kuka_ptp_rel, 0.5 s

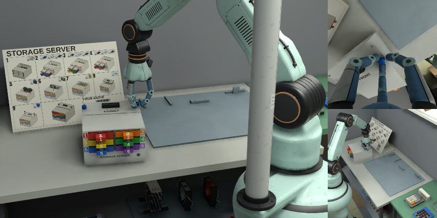R joints -8 33 93 0 49 -165, 530 80 142, 0 1 -100, -99 11 0, 17, tips 0 -16 147, 15 9 147, -14 8 147. Torso joints 317. Base. Camera -541 931 763, 67 -61 -43, -67 -75 2

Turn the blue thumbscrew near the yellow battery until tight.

PTP_REL {A1 -0.12, A2 0.12, A3 -0.29, A4 -0.26, A5 0.35, A6 35.59}
GRIP(0.0)
SET_thumb({thumb_x 0.0, thumb_y 4.1, thumb_z -1.9})
SET_index({index_x -4.7, index_y -2.5, index_z -2.4})
SET_middle({middle_x 3.5, middle_y -2.2, middle_z -2.2})
